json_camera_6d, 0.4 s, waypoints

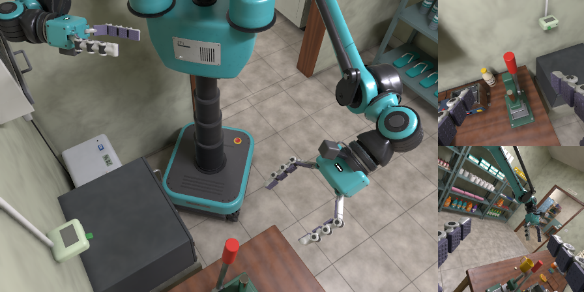R -188 -218 730, 98 19 -5, -14 50 -86, 116. L 122 129 663, -74 62 25, -42 -73 54, 116. Camera 1968, 0 -57 -82
{"right": {"position": [-0.188, -0.218, 0.730], "rotation": [0.135, -0.846, -0.515, -0.138, 0.499, -0.856], "gripper": 0.116}, "left": {"position": [0.122, 0.129, 0.663], "rotation": [-0.518, -0.290, -0.805, -0.425, -0.730, 0.536], "gripper": 0.116}}

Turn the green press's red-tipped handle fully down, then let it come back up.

{"done": true}
